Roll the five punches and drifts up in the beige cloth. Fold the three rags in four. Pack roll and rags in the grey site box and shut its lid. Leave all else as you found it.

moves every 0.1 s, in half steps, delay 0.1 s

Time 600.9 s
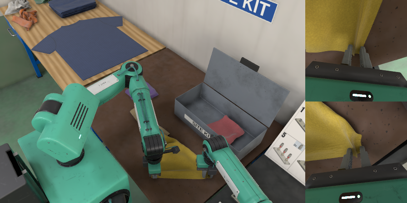C545 R554747385500600500600500500020e580682296 L498748386500600500507500400019e472681474

L496504501
R497506499498500501495 L496504501500500500495
hold
R497504499500500500494 L497504503500500500494
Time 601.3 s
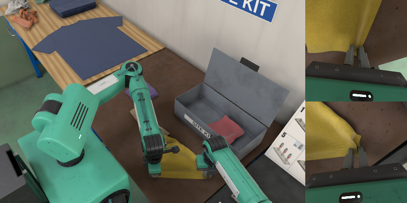C545 R554747385500600500600500500012e580682296 L498748386500600500507500400012e472681475

R497506499500500500494 L497504503500500500494
R499506498 L495504504
hold
hold
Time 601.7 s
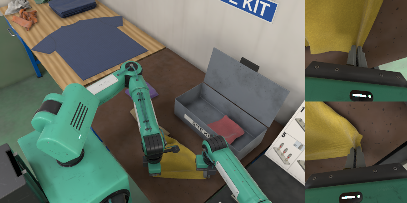C545 R554747385499600501600501500003e580682296 L498748387500600500507500400003e471681475

R499504498
hold
R499506498
L496506501
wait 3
R499496498 L496496501501502502500
R498482494499502498500 L494484502501504502500
R497462493499506498500 L494466502500506500500
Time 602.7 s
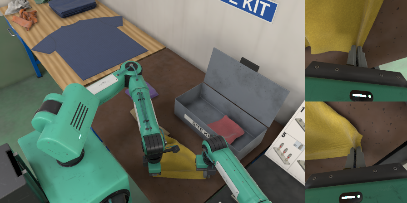C545 R553746384499600500600501500003e580682295 L498748387500600500506500400003e471681475

R494444490499508498500 L493452503500506500500
R494432490499510498500 L493442505500508500500
R493428488499512498500 L496438506500512500500
R492428486499512498500 L496436506500512500500
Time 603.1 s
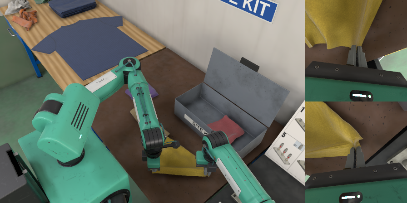C545 R552734382500600500600500493003e580676293 L498736388500600500500500400003e470673476

R492430486498512501500 L494438507500512500500
R490434485498514501500 L495442509501516502500
R486438482500516500500 L495446509501518502500
R483438479503520501500e493472481 L494446511502520499500
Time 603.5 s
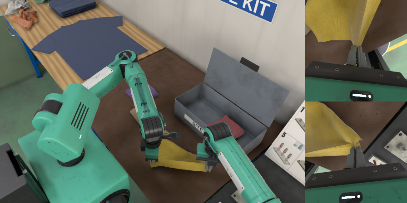C545 R551720379500600500599500484003e579671291 L497724389500600500490500400003e468667477

R480436476503524501500e492470480 L493444514502524499500
R477436475501524502500e493472477 L491442516500526500500
R477438475501524504500 L493444516500528500500
R475440475504526505500 L492446518500528500500
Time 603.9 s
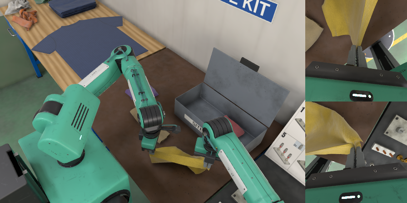C545 R547707374499600502595502468003e577665286 L496712392500600500473500404003e465662479

R475442475504526505500 L491448514500528500500
R473444476501526504500 L491450514500528500500
R472448479501526504500 L491452516502526499500
R467448481501526504500e490474487 L490452517502526499500e483480507
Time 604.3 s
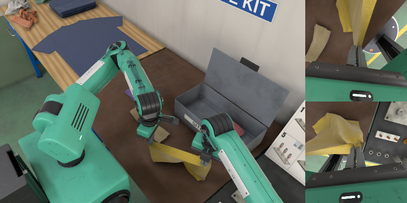C545 R542694368496600505586506450003e575660281 L495700396500600500452500412003e461658481

R462448480501526504500e489470487 L487452516501528502500e476468510
R460448479502526506500e489472489 L487452516501530502500e470458505
R460448479500524506500 L487454516500528500500e472466505
R461454483500522506500 L489458515500526500500e472472507
